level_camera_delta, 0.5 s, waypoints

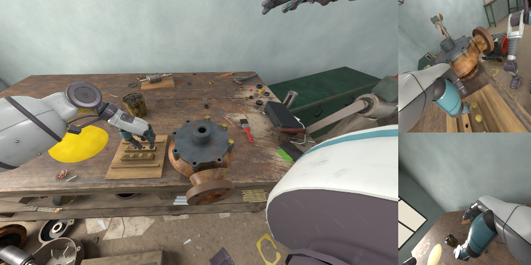R 280 50 661, -88 38 -30, -31 2 95, 84, tips 21 6 153, 30 110 155, 6 110 155. L -226 448 330, 4 100 -1, -100 4 -3, 12, tips 21 -35 154, 23 -82 155, 9 -54 93. Base. Head -38 48. Camera 557, 0 74 67, 100 0 0

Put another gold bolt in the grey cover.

R500500500500500500499t500500500i500500500m500501500 L500562501500500500501t500500500i500500500m500500500 B500500500
